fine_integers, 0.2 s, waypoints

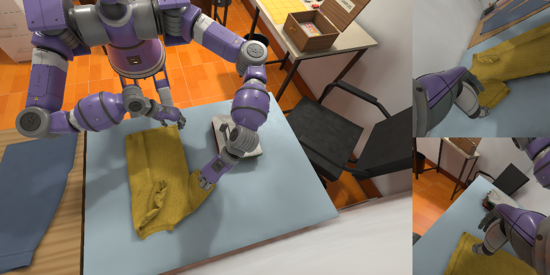R 326 100 63, 0 0 -100, 7 100 0, 40, tips 15 20 125, 21 74 126, 4 75 126, -12 74 122. L 587 195 61, -1 -1 -100, -43 90 0, 40, tips 15 -19 124, 21 -74 126, 3 -74 125, -13 -75 122. Base. Camera 786 101 758, -45 15 -88, 26 97 4
32620,10031,6330,-1120,-31386,75,3956,1483,1971,12460,2107,7389,12568,400,7465,12569,-1204,7436,12202,58693,19512,6147,6921,-30564,63,3968,1483,-1948,12417,2118,-7397,12567,350,-7436,12539,-1281,-7511,12198,0,0,0

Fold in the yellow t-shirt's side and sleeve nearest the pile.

31657,10850,5130,-846,-31395,75,3951,1549,1993,12459,2104,7395,12565,403,7472,12565,-1201,7451,12204,58573,19326,5047,6839,-30585,44,3959,1550,-1960,12417,2115,-7313,12565,353,-7442,12536,-1278,-7458,12194,-2,2,0
